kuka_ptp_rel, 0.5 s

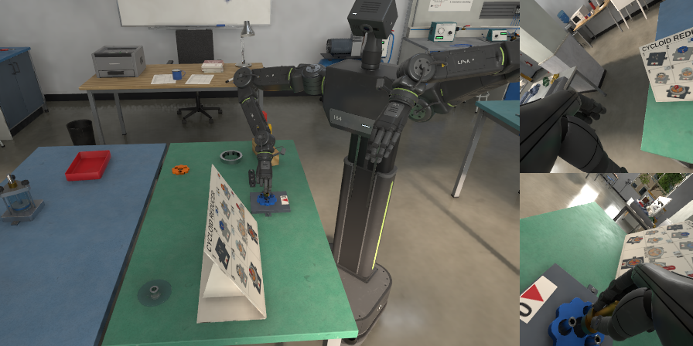R joints 69 78 -120 130 2 -24 62, 344 -219 70, 9 5 -99, 74 66 10, 7, tips 13 28 105, 20 45 105, 5 49 105, -9 35 50, -18 34 45. L joints -14 128 33 119 100 -58 53, 472 246 457, 0 0 -100, -100 0 0, 81, tips 13 10 103, 18 -89 104, 3 -90 105, -11 -90 102, -24 -88 86. Torso joints 799. Base. Camera 1252 539 854, -64 -57 -51, -66 75 0

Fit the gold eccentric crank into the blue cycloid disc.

R: PTP_REL {A1 -1.81, A2 -0.51, A3 0.80, A4 -0.88, A5 -2.24, A6 0.26, A7 1.72}
R: GRIP(0.0)
